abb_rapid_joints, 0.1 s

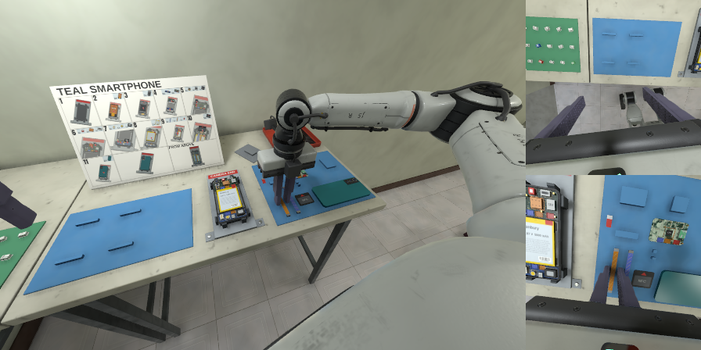R joints 98 57 -96 116 -86 89 -111, 406 -245 19, 0 0 -100, -18 -98 0, 17. L joints -34 136 55 100 128 -92 44, 418 249 208, 0 0 -100, 0 -100 0, 128. Torso joints 291. Head -28 42. Camera 143 -40 407, 65 -35 -67, -48 -88 0
T_ROB_R: MoveAbsJ [98.4,57.3,-95.8,116.4,-85.5,89.0,-110.7], vmax, fine, tool0;
T_ROB_R: g_MoveTo 17.3;
T_ROB_L: MoveAbsJ [-34.3,136.0,54.5,99.6,127.5,-92.2,44.0], vmax, fine, tool0;
T_ROB_L: g_MoveTo 128.0;
Set_torso [291.2];
Set_head [-28.5,42.0];

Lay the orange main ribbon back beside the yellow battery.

T_ROB_R: MoveAbsJ [98.4,57.3,-95.8,116.3,-85.5,89.0,-110.7], vmax, fine, tool0;
T_ROB_R: g_MoveTo 8.3;
